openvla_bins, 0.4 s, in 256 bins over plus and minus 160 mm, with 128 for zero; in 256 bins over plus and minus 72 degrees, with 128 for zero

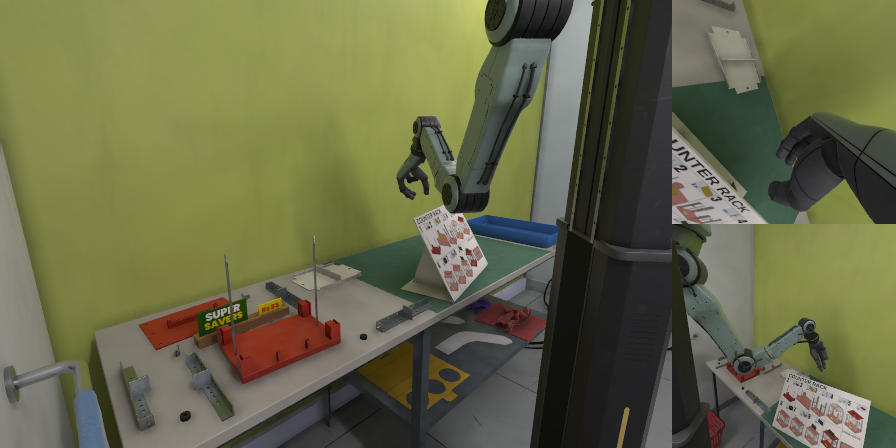R 311 -119 1312, 51 73 45, -76 14 63, 36, tips 19 28 149, 31 84 150, 9 84 150, -13 49 79. Base. Camera 528, -2 -97 -24

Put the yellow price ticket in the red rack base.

128 128 128 128 128 128 162 128 98 128 121 158 127 127 103 87 128 128 128 128 128 128
